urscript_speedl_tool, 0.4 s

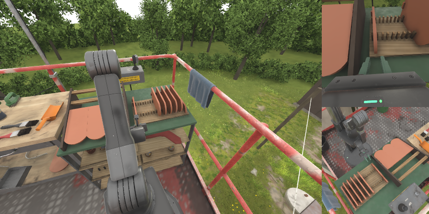R -165 646 544, -21 58 79, 96 -5 29, 30. Base. Camera 693, 0 65 76, 100 0 0

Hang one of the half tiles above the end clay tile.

speedl(in_tool([-0.010, 0.003, 0.009, 0.04, -0.02, 0.08]), a=5)
rq_move(186)
set_base([0.000, 0.000, 0.000])
